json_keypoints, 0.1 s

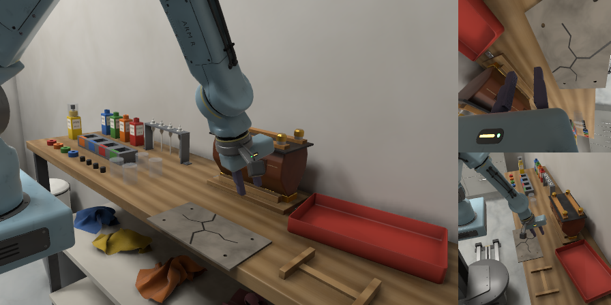R 443 -283 102, 28 -7 -96, -93 24 -29, 30. Base. Camera -27 -654 350, 72 63 -28, 67 -74 5
{"arm": {"points": [409.2, -274.9, 217.3, 466.2, -289.1, 109.7, 419.9, -276.9, 95.2]}, "base": [0.0, 0.0, 0.000]}

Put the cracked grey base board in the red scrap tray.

{"arm": {"points": [385.4, -271.4, 195.9, 461.6, -273.8, 99.9, 416.9, -272.1, 77.5]}, "base": [0.0, -0.1, 0.000]}
